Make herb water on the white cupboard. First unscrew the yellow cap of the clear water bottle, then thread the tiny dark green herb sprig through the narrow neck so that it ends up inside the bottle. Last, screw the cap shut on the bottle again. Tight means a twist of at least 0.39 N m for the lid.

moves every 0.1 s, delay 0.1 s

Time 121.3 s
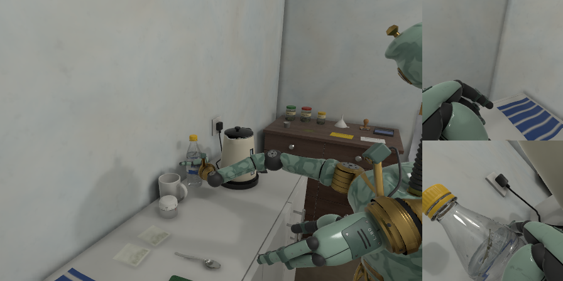C520 R476611498413499550550509586081t512469588i518603596m503603597e553595457 L523565323443557559572500570049t513502604i513420605m506463562e613559289

Rt500500499
hold
hold
hold
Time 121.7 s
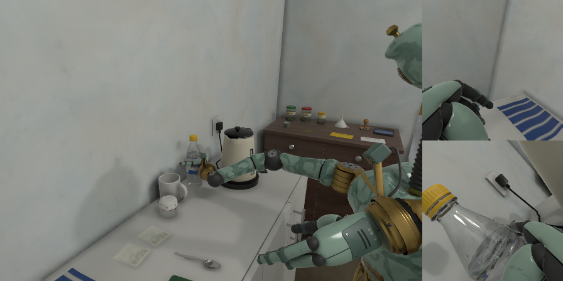C520 R476611498413499550550509586081t512469588i518603596m503603597e553595457 L523565323443557559572500570049t513502604i513420605m506463562e613559289

hold
hold
hold
hold
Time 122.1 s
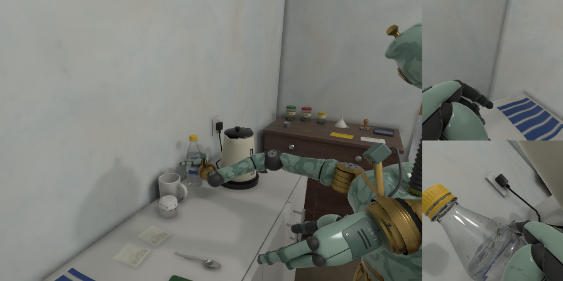C520 R476611498413499550550509586081t511469588i518603596m503603597e553595457 L523565323443557559572500570049t513502604i513420605m506463562e613559289

Rt500499500
hold
hold
Rt499500499
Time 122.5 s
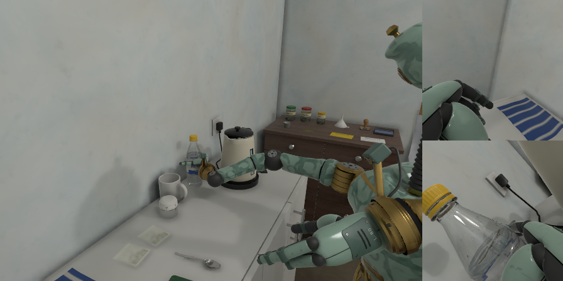C520 R476611498413499550550509586081t511469589i518603596m503603597e553595457 L523565323443557559572500570049t513502604i513420605m506463562e613559289

hold
Rt498500499
Rt500500499
hold
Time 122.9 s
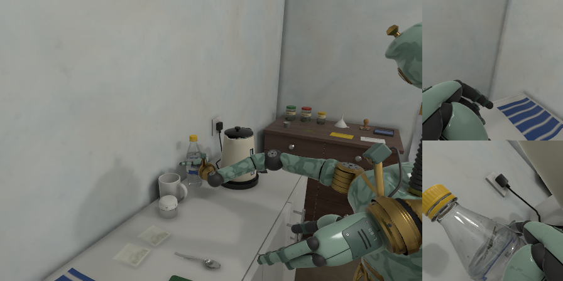C520 R476611498413499550550509586081t510469588i518603596m503603597e553595457 L523565323443557559572500570049t513502604i513420605m506463562e613559289

hold
Rt501499499
hold
hold
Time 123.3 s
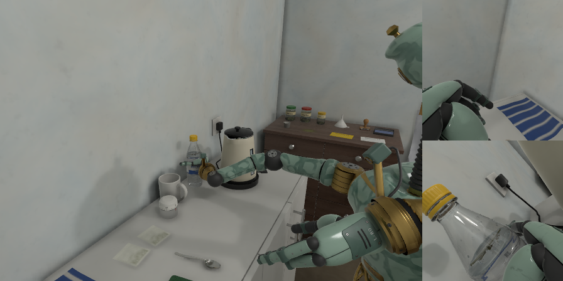C520 R476611498413499550550509586081t510469588i518603596m503603597e553595457 L523565323443557559572500570049t513502604i513420605m506463562e613559289

hold
hold
hold
hold
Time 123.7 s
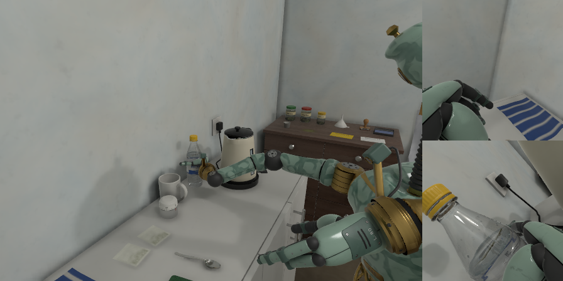C520 R476611498413499550550509586081t511469588i518603596m503603597e553595457 L523565323443557559572500570049t513502604i513420605m506463562e613559289

hold
hold
Rt501499500
hold
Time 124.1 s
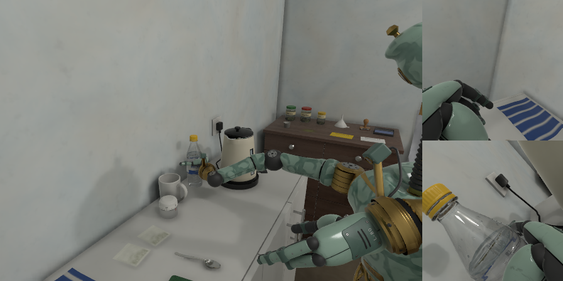C520 R476611498413499550550509586081t511469588i518603596m503603597e553595457 L523565323443557559572500570049t513502604i513420605m506463562e613559289

hold
hold
Rt498500499
R502498498
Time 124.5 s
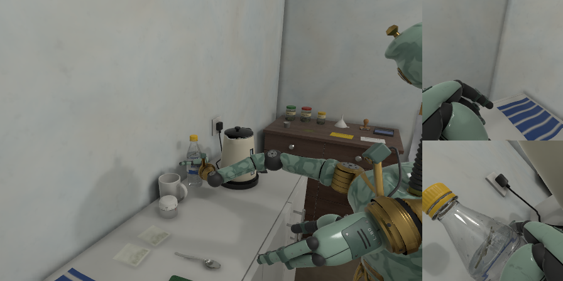C520 R476611498413499550550509586081t512468589i518603596m503603597e553595457 L523565323443557559572500570049t513502604i513420605m506463562e613559289

hold
Rt500500498
Rt502503503
Rt502505505
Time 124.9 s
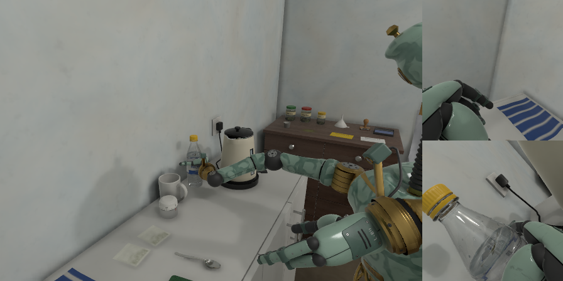C520 R476610498413499550550509586081t510469588i518603596m503603597e553595457 L523565323443557559572500570049t513502604i513420605m506463562e613559289

R503499499t502506505
hold
hold
Rt500500501
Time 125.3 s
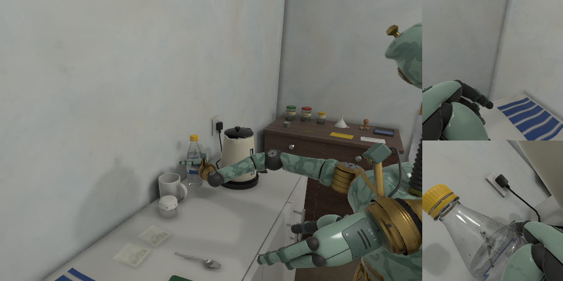C520 R476610498413499550550509586081t513474593i518603596m503603597e554595457 L523565323443557559572500570049t513502604i513420605m506463562e613559289

Rt500499500
Rt499498499
Rt499498498
R503499498t499498498
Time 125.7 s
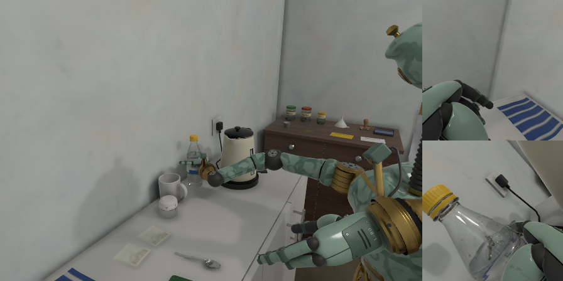C520 R476610498413499550550509586081t513474593i518603596m503603597e554595457 L523565323443557559572500570049t513502604i513420605m506463562e613559289

R505499497t500498499
R507499496t500499500
R509498494t501503503
R514497490t501504503
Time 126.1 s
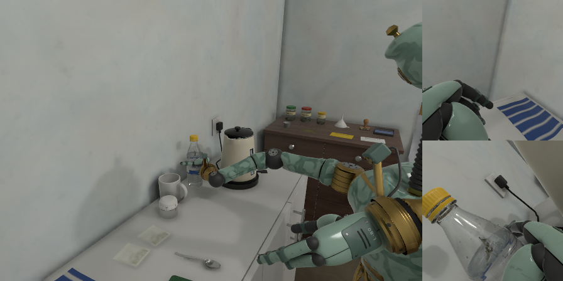C520 R478611497413499550550509586081t512472592i518603596m503603597e555595458 L523565323443557559572500570049t513502604i513420605m506463562e613559289

R518495485500500499500t501502502i500499501
R519489479499501495500t500501501i500498501m500499500
R517482473498501490500t500509505i500491504m500495502
R514478469497501487500t500502501i500499500m500499501
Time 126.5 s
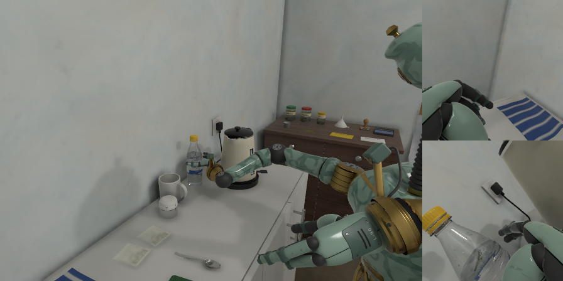C520 R484608491414502550550508586081t513475595i518602596m503603597e559592463 L523565323443557559572500570049t513502604i513420605m506463562e613559289

R512477469496501486500t500510504i500493503m500497501
R509477469496499486500t500497498i500504499m500501500e496489494
R507477470495497486500t500501501i500503499
R505477472494495486500t500510504i500494502m500495502
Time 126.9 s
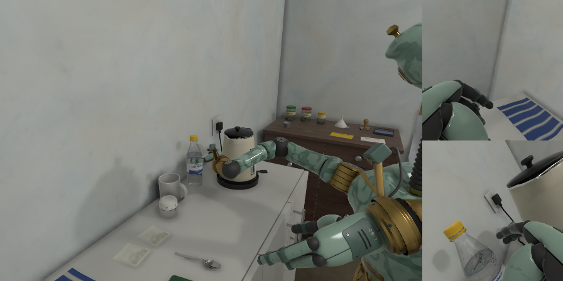C520 R489599477416523550552502586081t513482598i518597599m503600598e560586463 L523565323443557559572500570049t513502604i513420605m506463562e613559289

R504477474494494487500t500500501i500495503m500496503
R503478474494494488500t500501501i500497502
R503479474494493488500t500499500i500500501m500498503
R503481478495494489500i500498502m500496503e498479486
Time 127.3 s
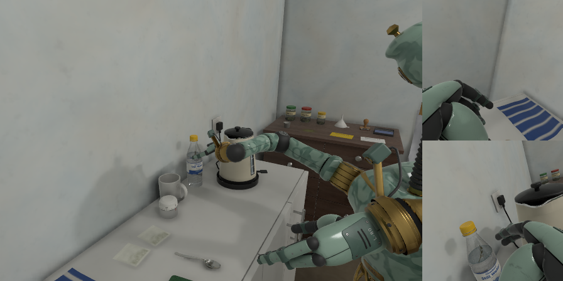C520 R491590465420544540545500590081t513484600i518595600m503597601e558579459 L523565323443557559572500570049t513502604i513420605m506463562e613559289

R503485483496495492500t500502501i500497502m500495503e499479486
R502490489497497496500t500502502i500496503e499488490
Rt500503502
R501499499500500500500t500508502i500493502m500496501
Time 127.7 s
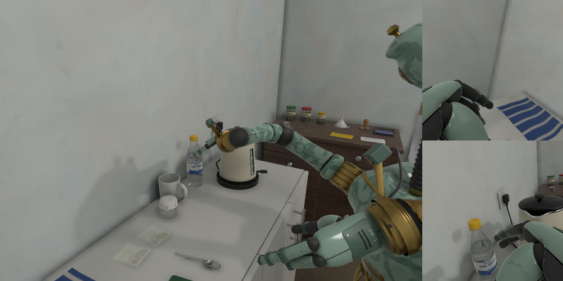C520 R492584457424557531538501593081t513485601i518592603m503592604e558571455 L523565322443557559572500570049t513502604i513420605m506463562e613559289

Rt500502501i500499500m500499500
hold
R502500500
Rm500501500
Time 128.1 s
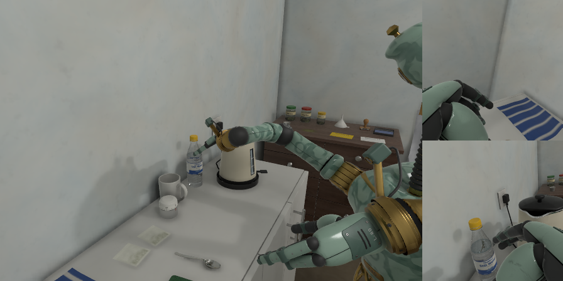C520 R491584457424557531538501593081t513489603i518589604m503590605e558571454 L523565323443557559572500570049t513502604i513420605m506463562e613559289

hold
hold
hold
hold
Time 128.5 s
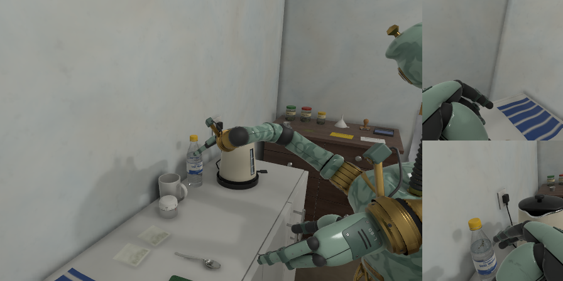C520 R492584457424557531538501593081t513488603i518590603m503591605e558571454 L523565323443557559572500570049t513502604i513420605m506463562e613559289

hold
hold
hold
hold
